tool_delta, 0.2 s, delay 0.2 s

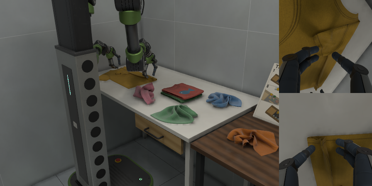R 42 647 1879, -1 100 0, -80 -1 -60, 48, tips 0 -33 146, 12 32 147, -12 32 147. L -199 617 2059, 36 90 25, 52 -42 75, 30, tips 0 24 146, 12 -23 146, -12 -23 146. Base. Camera 1479, -2 38 92, 100 5 0

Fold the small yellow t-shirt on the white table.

R502500521492500500502t500499500i500501500m500501500 L497498495511503504500t500501499i500501500m500500500 B500500500
